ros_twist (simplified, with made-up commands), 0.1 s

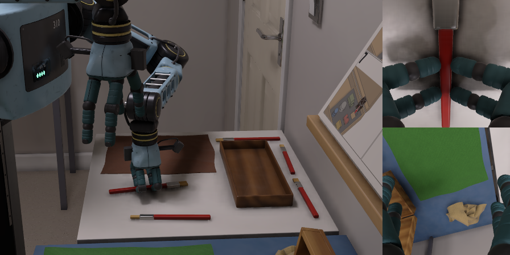R 415 -328 322, 0 0 -100, 0 100 0, 112, tips 19 -66 131, 19 66 131, -19 66 131, -19 -66 131. L 328 41 -7, 0 0 -100, 51 -86 0, 8, tips 19 12 108, 19 -13 108, -19 -13 108, -19 12 108. Base. Camera 778 -1172 678, -25 89 -37, 96 27 1

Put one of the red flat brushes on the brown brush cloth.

right_twist: {linear: {x: 0.000, y: 0.000, z: 0.000}, angular: {x: 0.00, y: 0.00, z: 0.00}}
right_gripper: {position: 0.112}
right_thumb: {thumb_x: 0.000, thumb_y: 0.000, thumb_z: 0.000}
right_index: {index_x: 0.000, index_y: 0.000, index_z: 0.000}
right_middle: {middle_x: 0.000, middle_y: 0.000, middle_z: 0.000}
right_ring: {ring_x: 0.000, ring_y: 0.000, ring_z: 0.000}
left_twist: {linear: {x: -0.007, y: 0.004, z: 0.109}, angular: {x: 0.00, y: 0.00, z: 0.00}}
left_gripper: {position: 0.000}
left_thumb: {thumb_x: 0.000, thumb_y: 0.000, thumb_z: 0.000}
left_index: {index_x: 0.000, index_y: 0.000, index_z: 0.000}
left_middle: {middle_x: 0.000, middle_y: 0.000, middle_z: 0.000}
left_ring: {ring_x: 0.000, ring_y: 0.000, ring_z: 0.000}
cmd_vel: {linear: {x: 0.000, y: 0.000}, angular: {z: 0.00}}
